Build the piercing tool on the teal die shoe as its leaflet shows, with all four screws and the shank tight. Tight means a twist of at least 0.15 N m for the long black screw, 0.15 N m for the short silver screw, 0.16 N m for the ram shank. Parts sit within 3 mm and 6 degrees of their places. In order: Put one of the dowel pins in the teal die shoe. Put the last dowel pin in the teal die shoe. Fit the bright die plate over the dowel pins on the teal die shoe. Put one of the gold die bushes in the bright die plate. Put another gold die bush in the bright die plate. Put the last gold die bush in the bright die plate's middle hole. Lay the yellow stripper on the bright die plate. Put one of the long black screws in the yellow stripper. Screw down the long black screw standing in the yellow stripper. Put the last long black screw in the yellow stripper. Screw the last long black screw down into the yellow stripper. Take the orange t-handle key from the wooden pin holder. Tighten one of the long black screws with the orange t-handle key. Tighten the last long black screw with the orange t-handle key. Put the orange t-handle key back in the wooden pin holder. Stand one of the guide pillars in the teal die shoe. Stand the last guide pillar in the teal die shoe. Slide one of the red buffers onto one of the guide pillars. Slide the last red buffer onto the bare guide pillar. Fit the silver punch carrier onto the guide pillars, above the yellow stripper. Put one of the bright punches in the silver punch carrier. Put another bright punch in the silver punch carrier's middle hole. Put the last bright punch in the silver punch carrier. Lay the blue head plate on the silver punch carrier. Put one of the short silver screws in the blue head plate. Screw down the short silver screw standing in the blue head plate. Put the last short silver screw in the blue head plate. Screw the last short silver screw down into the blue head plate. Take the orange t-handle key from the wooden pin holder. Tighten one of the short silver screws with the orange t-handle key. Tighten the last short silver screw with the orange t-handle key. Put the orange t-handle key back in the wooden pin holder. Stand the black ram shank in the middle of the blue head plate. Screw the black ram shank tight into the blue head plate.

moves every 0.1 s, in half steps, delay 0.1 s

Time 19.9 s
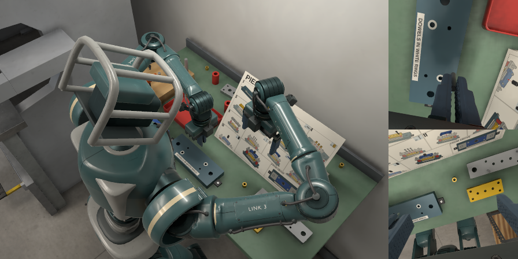C553 R541720408500600500560500420110e561675335 L499765430499600500575500567007e461704492

L508542475500498498500
L503522490
L500506498
hold
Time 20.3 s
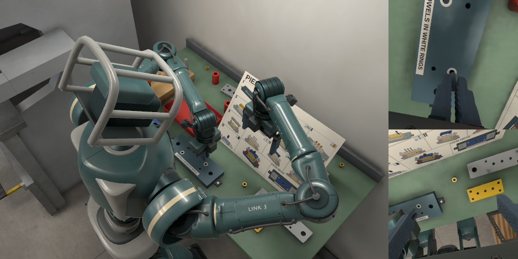C553 R541720408500600500560500420110e561675335 L501772425500600501574499568007e464708489

hold
L502510496
L505518494
L504518496
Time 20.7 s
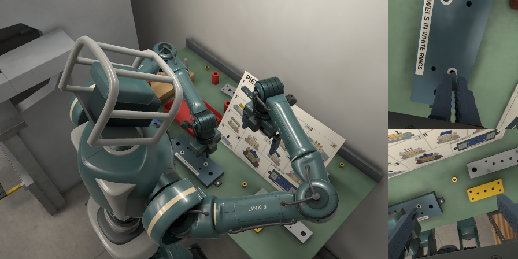C553 R541720408500600500560500420110e561675335 L501774424500600501574500568007e465709489

L502516498
L500516500
L500516500
L500516500
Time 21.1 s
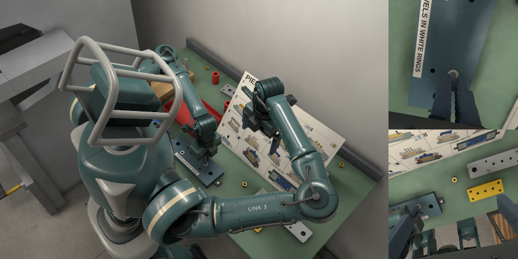C553 R541720408500600500560500420110e561675335 L501778424500600501574499568007e465711488

L500514500
L500508500
hold
hold
L500504500500500502513
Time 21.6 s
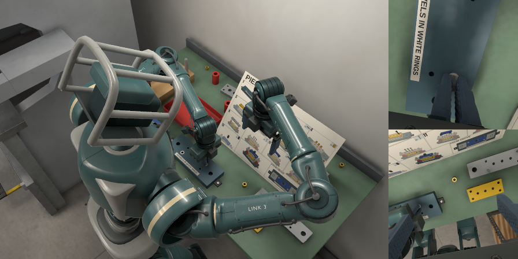C553 R541720408500600500560500420110e561675335 L501780424500600501574499568007e465712488

hold
hold
hold
L500490500
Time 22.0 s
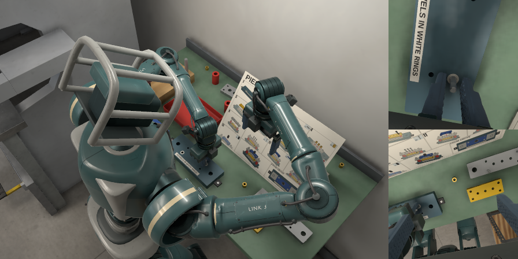C553 R541720408500600500560500420110e561675335 L501780424499600501574500568020e465712488

L500472500
L501456508500498500500
L498448522500496500500
L496444544500494500500
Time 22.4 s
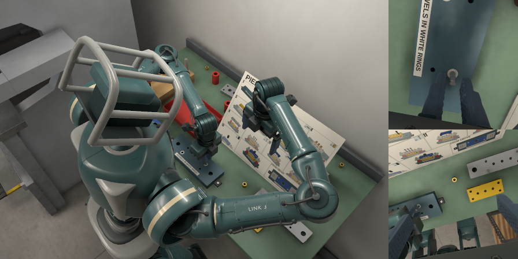C553 R541720408500600500560500420110e561675335 L501773425500600501573500568020e463708490

L494446568502492502500
L490450585502492502503
L487458593502492502500
L485464597502490502500
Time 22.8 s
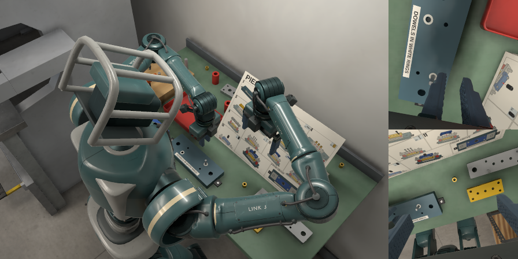C553 R541720408500600500560500420110e561675335 L500762441499600501569500572023e449701498

L485470599502488502500
L481474601504490504500
L479476600504490504500e432484516
L475478600502490502500e431484512
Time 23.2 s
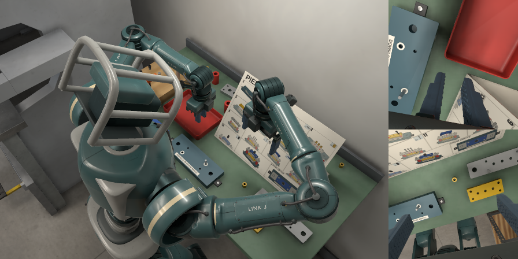C553 R541720408500600500560500420110e561675335 L496755463496600503563500578023e433697503

L471480600502490502500
L469484598502490502500
L467486597504488502500
L463488597504488502500
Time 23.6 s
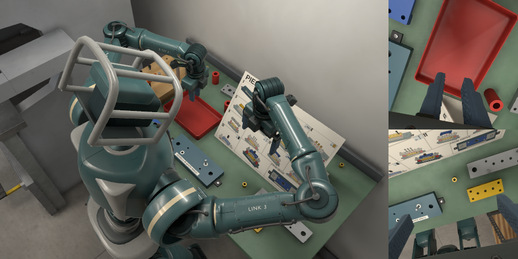C553 R541720408500600500560500420110e561675335 L489751485495600503556500583023e418696505

L461490597502490502500
L459492597502490502500
L455496594502490502500
L451498592502490504500
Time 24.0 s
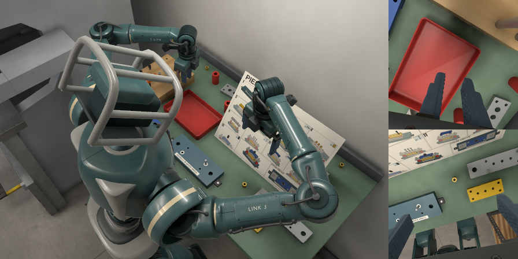C553 R541720408500600500560500420110e561675335 L480749507493600504549500587023e408697504

L449502592504490504500e470498495
L448506590504490502500e469496493
L444508587502490502500
L442512587502488502500
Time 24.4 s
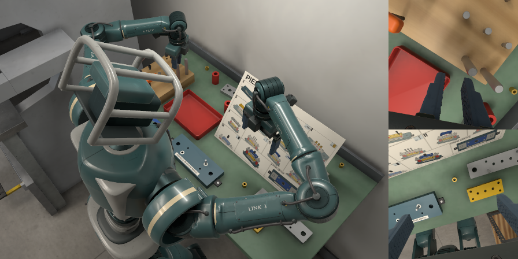C553 R541720408500600500560500420110e560676335 L468750527490599504542500591023e401697503

L442516585504488502500
L440526581502490502500
L441538575502492502500
L448552565502492502500
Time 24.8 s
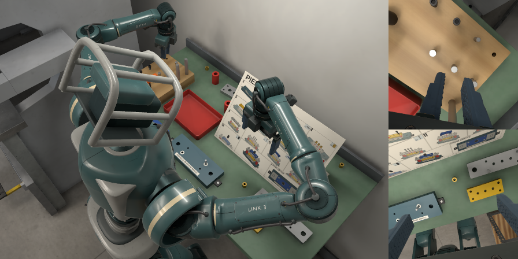C553 R541720408500600500560500420110e560676335 L455754546488599504535500594023e399699502

L459564548502492502500
L475562530502494502500
L489552513
L498544504
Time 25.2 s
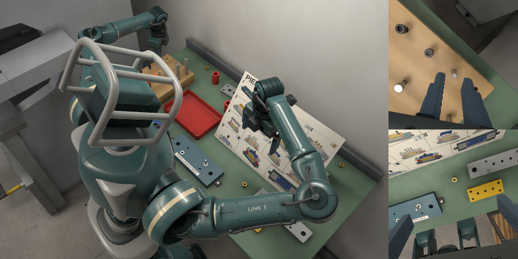C553 R541720408500600500560500420110e560676335 L447767555486599504530500595023e400703503

L500538500
L500526500
hold
hold
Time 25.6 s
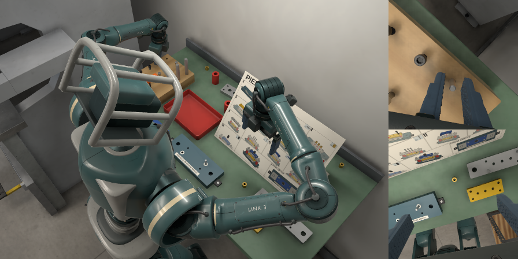C553 R541720408500600500560500420110e560676335 L447774555486599504530500595023e401705503

hold
hold
L500500500500498500477
hold
hold
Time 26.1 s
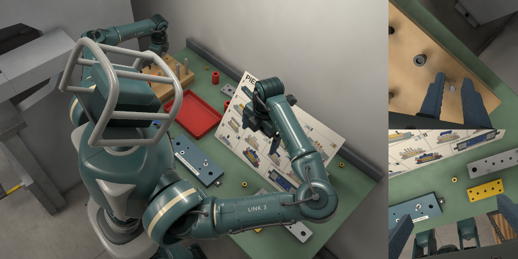C553 R541720408500600500560500420110e560676335 L447774555486599504529500596018e401704503

hold
hold
hold
R500504500 L500498500
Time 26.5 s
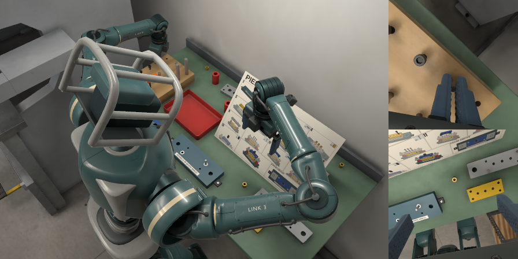C553 R541720408500600500560500420110e560676335 L447774555486599504529500596007e401704503

R496522500500502500500 L500482500
R494544497500506500460 L500466500
R492572495500510500460 L502454498500502500500e494480499
R490594497500512500460 L505446494
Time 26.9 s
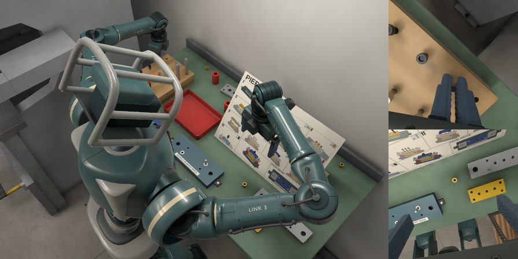C553 R540727408500600500558500418104e562680335 L447769555487599504529500596007e400702503

R490606497500512500460 L513432485500504500500
R490608495500514500460e510544501 L523424472500506500500
R490608495502514500460e508542503 L536428453500508502500
R490606495502512500462e505542509 L548440436500510502500
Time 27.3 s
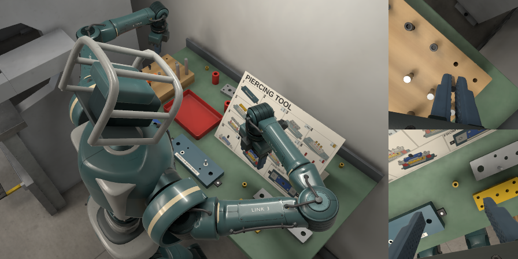C553 R538750407500600500549500413068e564689336 L451754551487599505533499594007e398698502

R490604497500512500500 L555456425500510500500
R490598497500512500500 L556468419498510500500
R492576497500508500500 L554478415498512500500
R496552498500506500500 L551488408498512500500
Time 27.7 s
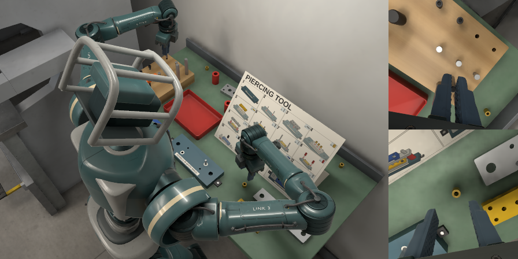C553 R536771406500600500542500409037e565697338 L461745536487599506540499592007e400696502

R500526500 L547496406498512500500
L543500406498512500500
L539506403498512500500e524494504
L535510401500512500500e528494505
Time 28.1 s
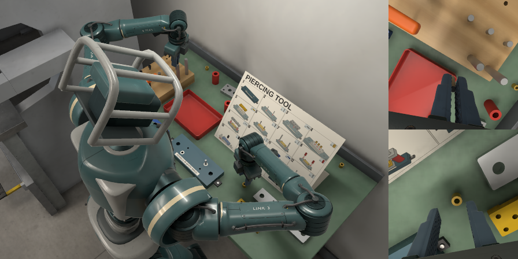C553 R535778406499600500539500408035e565701339 L473744513488599507549500587007e406695504

L529512400500510500500e530498505
L525516402498510500500e538498503
L521520402498512500500e540500504
L515524399498512500500e544500502
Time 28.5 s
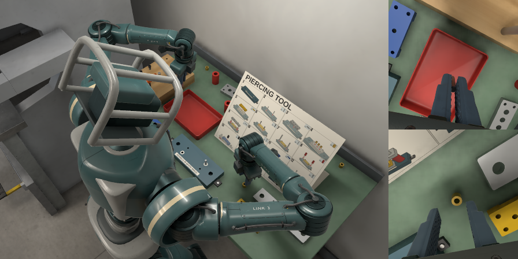C553 R535778406500600500539500408035e565701339 L479747491488599509557499582007e414695504

L509526398498512500500
L507528400500512500500
L503532402500510500500
L499536403498510500500
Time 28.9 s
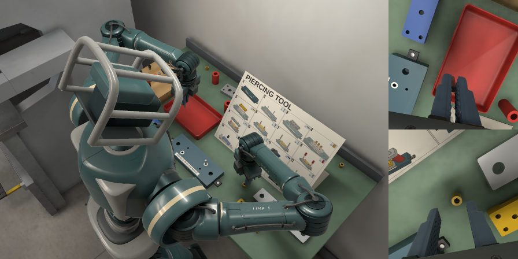C553 R535778406500600500539500408035e565701339 L481753468489599510564499577007e427696504

L495540405498512500500
L490544409500510500500
L490550415500510500500
L491554427498510500500
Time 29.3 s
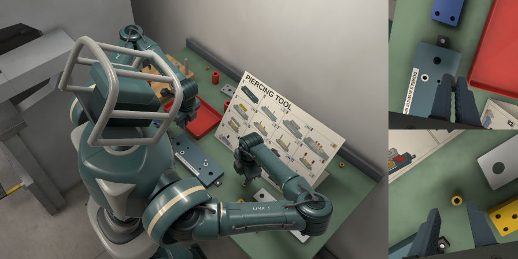C553 R535778406500600500539500408035e565701339 L480762447490599511570499572007e443702501

L492550451498506500500
L494540473498504500500
L497522490
hold
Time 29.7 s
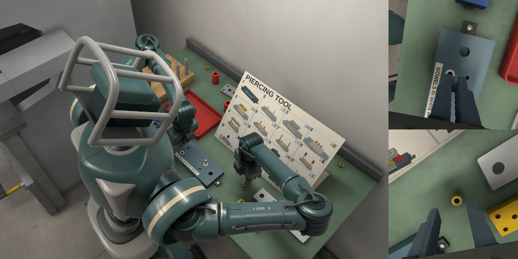C553 R535778406500600500539500408035e565701339 L478772438490599510573500568007e449708498

hold
hold
L500510500e504498496
L500522500502500498500
L500524500
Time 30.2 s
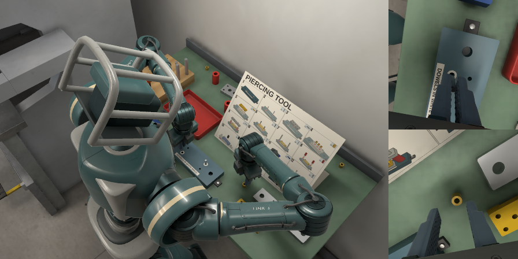C553 R535778406500600500539500408035e565701339 L478774438491599510573500568007e450708498

L500522500500500500500
L500520502
L500520500
L500512500
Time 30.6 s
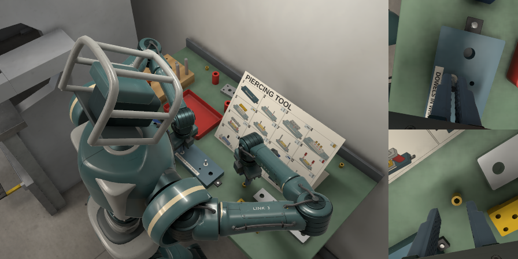C553 R535778406499600500539500408035e565701339 L478779438491599511573499568007e450711497

hold
hold
L500504502500500500513
hold
hold
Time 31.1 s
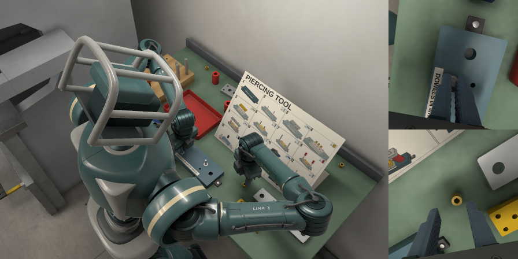C553 R535778406500600500539500408035e565701339 L478780438491599511573499568012e450711497

hold
L500490500
L500474500
L505462511
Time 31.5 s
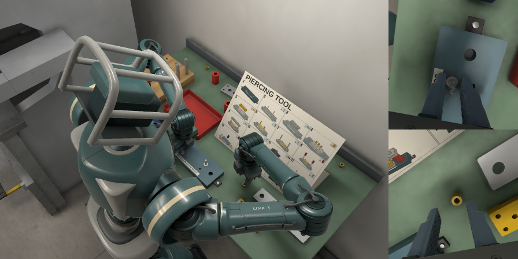C553 R535778406499600500539500408035e565701339 L478779438491599511573499568020e450711497

L516462528498498500500
L525464553498498498540
L527464575498498498540
L524466589498496498540
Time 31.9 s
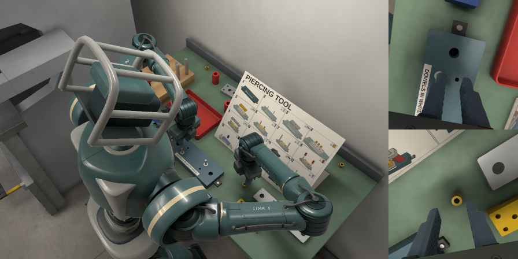C553 R535778406499600500539500408035e565701339 L482770446492599510573499569027e441704501

L519468594498496498540
L513472598498498498535
L511474599498498498500
L509476599498496498500
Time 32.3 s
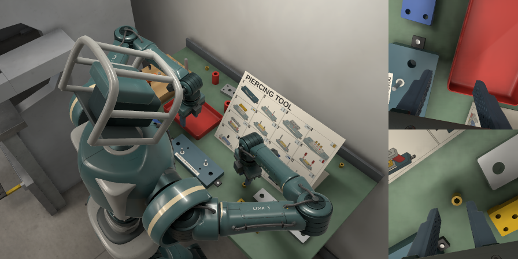C553 R535778406499600500539500408035e565701339 L486763468493599508571499571063e426700504

L511476599498496498500
L515478598498498498500
Re502500500 L519482598498498498500e486488501
L529486595498496498500
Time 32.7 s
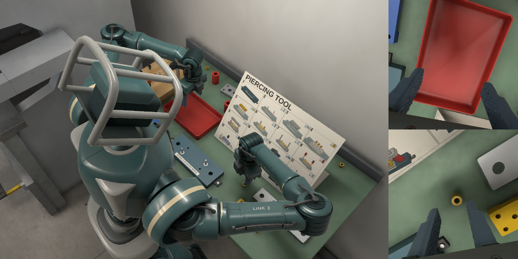C553 R535778406500600500539500408035e565701339 L489758490495600505569500572076e419698505

L542490590
L557496582500498496500
L572502569498496496500
L585510554
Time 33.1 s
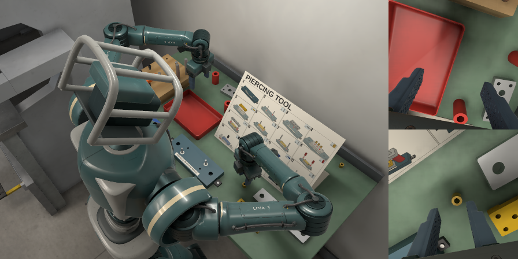C553 R535778406500600500539500408035e565701339 L499756509497600503567500574076e428698504

L595518539500498498500
L596530523500498496500
L596540509500498496500
L586554502500498496500
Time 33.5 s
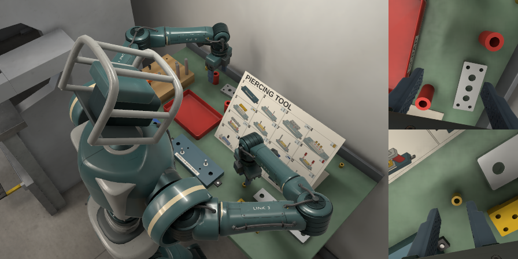C553 R535778406500600500539500408035e565701339 L519761517498600501566500575076e450702498

L573566497500498496500
L553566495500498498500
L531554495
L512536497
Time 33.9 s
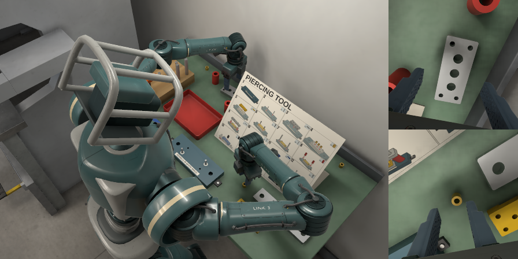C553 R535778406500600500539500408035e565701339 L532774517499600500564500576076e465709489

L504516498
hold
hold
hold
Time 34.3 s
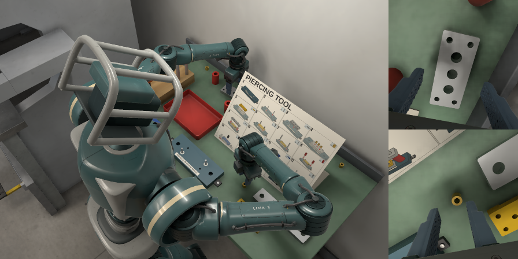C553 R535778406500600500539500408035e565701339 L533778517499600501565500576076e465710488

L502514498500498500494
L504528496
L504534496498500500500
L502536498
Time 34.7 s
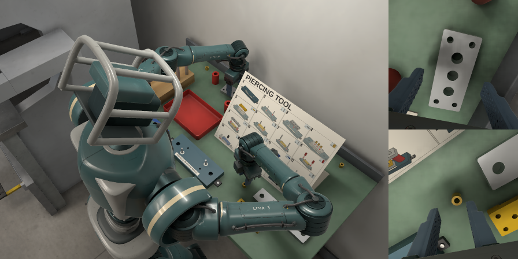C553 R535778406499600500539500408035e565701339 L534782516499600501564500577076e467713486

L500532498
L500526498
L500516500
hold
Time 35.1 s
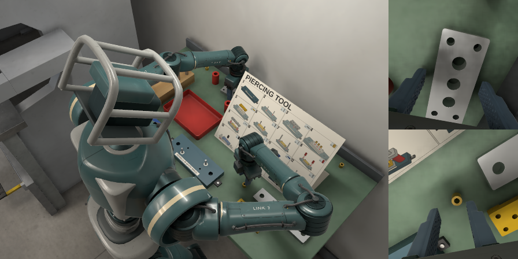C553 R535778406500600500539500408035e565701339 L534788516499600500564500577070e468716484

hold
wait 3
L500500500500500500460
L500500500500500500460
L500500500500500500460
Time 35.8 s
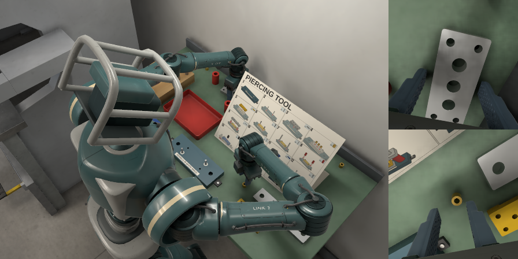C553 R535778406499600500539500408035e565701339 L534788516499600500564500577060e468716484

L500500500500500500460
L500500500500500500460
L500500500500500500490
L500488500500500500490
L500470500500500500490
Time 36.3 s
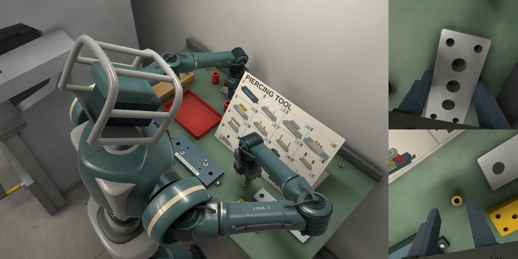C553 R535778406499600500539500408035e565701339 L534788516499600500564500577052e468716484

L502440502
L502412500
L490398497
L472400497
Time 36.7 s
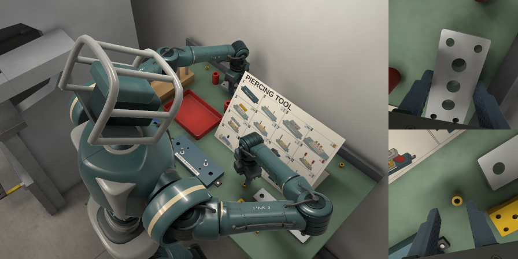C553 R535778406499600500539500408035e565701339 L534775516499600500564500577052e464707490

L446420495500502500500
L419446488e399466555
L404466477498502500500e387478548
L401476467498504500500e392482536
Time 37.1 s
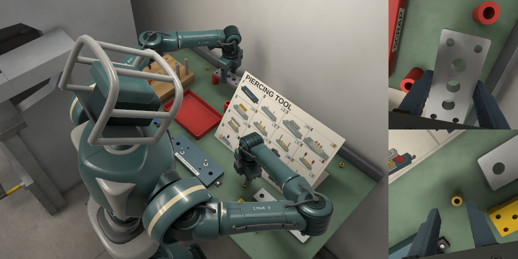C553 R535778406499600500539500408035e565701339 L520760514500600501565499576052e443700501

L406484453
L415488438500504500500
L429494421
L446498409498504502500
